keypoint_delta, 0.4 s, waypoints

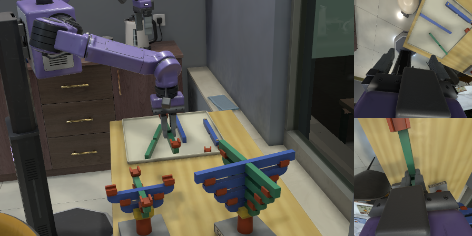R -48 569 1243, 1 100 1, 98 -1 19, 15. L -152 370 1834, 0 100 0, 41 0 -91, 94. Base. Camera 772, -2 39 92, 100 4 0

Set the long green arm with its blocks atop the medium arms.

R450473324515500500486500497 L500500500 B500500500
